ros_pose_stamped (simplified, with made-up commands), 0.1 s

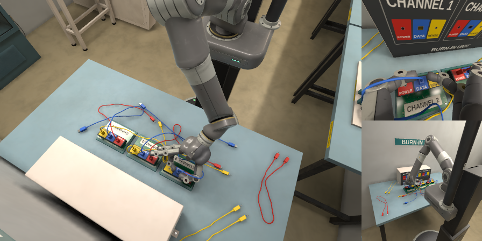R 613 50 77, 68 -29 -67, -30 -95 10, 20, tips 0 -21 158, 30 121 160, 0 21 160, -30 123 158. Base. Camera 778 136 839, -44 -20 -87, -43 90 1
pose: {position: {x: 0.6131, y: 0.0501, z: 0.0771}, orientation: {x: 0.906, y: -0.120, z: 0.392, w: 0.107}}
gripper: {position: 0.0195}
thumb: {thumb_x: 0.0000, thumb_y: -0.0215, thumb_z: 0.1579}
index: {index_x: 0.0303, index_y: 0.1211, index_z: 0.1602}
middle: {middle_x: 0.0000, middle_y: 0.0214, middle_z: 0.1598}
ring: {ring_x: -0.0303, ring_y: 0.1235, ring_z: 0.1581}
base: {forward: 0.0000, left: 0.0000, turn_left: 0.000}

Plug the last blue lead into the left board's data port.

pose: {position: {x: 0.6128, y: 0.0503, z: 0.0775}, orientation: {x: 0.906, y: -0.119, z: 0.392, w: 0.107}}
gripper: {position: 0.0229}
thumb: {thumb_x: 0.0000, thumb_y: -0.0258, thumb_z: 0.1578}
index: {index_x: 0.0303, index_y: 0.1261, index_z: 0.1562}
middle: {middle_x: 0.0000, middle_y: 0.0221, middle_z: 0.1605}
ring: {ring_x: -0.0303, ring_y: 0.1247, ring_z: 0.1571}
base: {forward: 0.0001, left: 0.0000, turn_left: 0.000}
